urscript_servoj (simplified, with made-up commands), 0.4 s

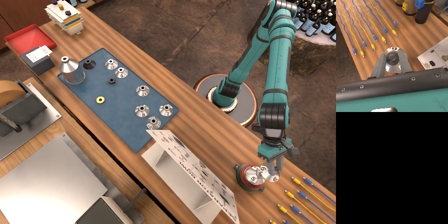R joints -40 -3 99 36 54 123, 509 520 214, 8 70 -71, 99 -11 0, 31. Base. Camera 961 376 874, -31 -35 -88, -84 53 8
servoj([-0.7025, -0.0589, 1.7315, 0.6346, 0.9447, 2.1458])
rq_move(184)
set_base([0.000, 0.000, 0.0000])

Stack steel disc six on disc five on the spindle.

servoj([-0.7156, -0.0461, 1.7315, 0.5741, 0.9592, 2.1835])
rq_move(207)
set_base([0.000, 0.000, -0.0001])
